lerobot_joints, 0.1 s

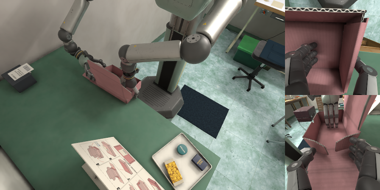R joints 52 44 -86 54 -55 60 91, 496 -214 822, -10 92 -37, 100 10 -1, 88, tips 0 -54 145, 23 52 147, 0 52 147, -23 52 147. L joints 78 9 -111 84 -66 -9 78, 479 13 801, 0 0 -100, -5 100 0, 80, tips 0 49 145, 23 -47 147, 0 -48 147, -23 -48 147. Torso joints 795. Base. Camera 867 364 1577, -46 -30 -84, -63 78 7
{"right_j1.pos": 52.2, "right_j2.pos": 44.4, "right_j3.pos": -85.7, "right_j4.pos": 54.2, "right_j5.pos": -55.0, "right_j6.pos": 60.3, "right_j7.pos": 91.4, "right_grip.pos": 70, "right_thumb_x.pos": 0.0, "right_thumb_y.pos": -53.7, "right_thumb_z.pos": 145.4, "right_index_x.pos": 23.0, "right_index_y.pos": 51.8, "right_index_z.pos": 146.7, "right_middle_x.pos": 0.0, "right_middle_y.pos": 51.8, "right_middle_z.pos": 146.5, "right_ring_x.pos": -23.0, "right_ring_y.pos": 52.2, "right_ring_z.pos": 146.6, "left_j1.pos": 78.4, "left_j2.pos": 9.0, "left_j3.pos": -111.1, "left_j4.pos": 83.7, "left_j5.pos": -65.9, "left_j6.pos": -9.2, "left_j7.pos": 77.9, "left_grip.pos": 63, "left_thumb_x.pos": 0.0, "left_thumb_y.pos": 49.4, "left_thumb_z.pos": 145.2, "left_index_x.pos": 23.0, "left_index_y.pos": -47.1, "left_index_z.pos": 146.6, "left_middle_x.pos": 0.0, "left_middle_y.pos": -47.9, "left_middle_z.pos": 146.6, "left_ring_x.pos": -23.0, "left_ring_y.pos": -47.9, "left_ring_z.pos": 146.7, "t1.pos": 795.2, "forward.pos": 0.0, "left.pos": 0.0, "turn_left.pos": 0.0}

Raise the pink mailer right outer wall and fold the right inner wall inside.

{"right_j1.pos": 50.6, "right_j2.pos": 44.5, "right_j3.pos": -82.7, "right_j4.pos": 56.8, "right_j5.pos": -54.7, "right_j6.pos": 57.3, "right_j7.pos": 92.9, "right_grip.pos": 70, "right_thumb_x.pos": 0.0, "right_thumb_y.pos": -54.0, "right_thumb_z.pos": 145.3, "right_index_x.pos": 23.0, "right_index_y.pos": 51.9, "right_index_z.pos": 146.7, "right_middle_x.pos": 0.0, "right_middle_y.pos": 52.3, "right_middle_z.pos": 146.5, "right_ring_x.pos": -23.0, "right_ring_y.pos": 52.3, "right_ring_z.pos": 146.9, "left_j1.pos": 78.0, "left_j2.pos": 7.8, "left_j3.pos": -111.7, "left_j4.pos": 82.0, "left_j5.pos": -66.6, "left_j6.pos": -9.0, "left_j7.pos": 78.0, "left_grip.pos": 65, "left_thumb_x.pos": 0.0, "left_thumb_y.pos": 49.9, "left_thumb_z.pos": 145.2, "left_index_x.pos": 23.0, "left_index_y.pos": -44.4, "left_index_z.pos": 146.6, "left_middle_x.pos": 0.0, "left_middle_y.pos": -49.6, "left_middle_z.pos": 146.7, "left_ring_x.pos": -23.0, "left_ring_y.pos": -48.2, "left_ring_z.pos": 146.8, "t1.pos": 794.7, "forward.pos": 0.1, "left.pos": 0.0, "turn_left.pos": 0.0}
